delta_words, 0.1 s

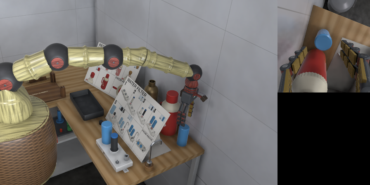R 303 977 1266, 0 100 0, -59 0 -81, 86. Camera 1156, 3 55 84, 100 -5 0

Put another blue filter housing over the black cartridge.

R down 17 close 5
